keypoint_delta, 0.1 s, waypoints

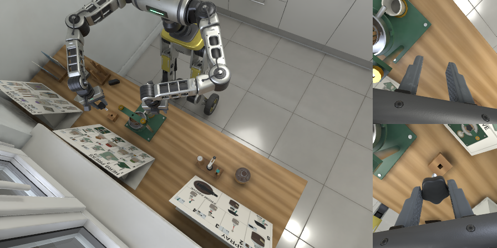R -577 942 486, -1 100 -1, -91 -1 -41, 38. L -251 931 426, 0 100 8, 100 0 -4, 36. Base. Camera 1128, -12 93 35, 99 13 0

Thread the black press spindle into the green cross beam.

R540457486487500512514501490 L556539517494498526496498500 B500500500
